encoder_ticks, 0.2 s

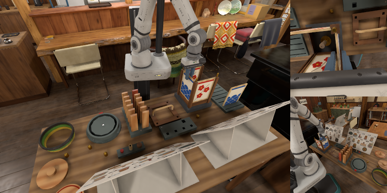R joints -40 13 125 -1 40 27, 370 260 218, 2 0 -100, 24 -97 0, 16. Torso joints 544. Base. Camera 1044 -35 693, -74 4 -67, 7 100 -2
1590,2201,3475,2039,2508,2354,16,544,0,0,2048

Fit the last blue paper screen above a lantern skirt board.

1590,2174,3457,2040,2551,2347,16,544,0,0,2048
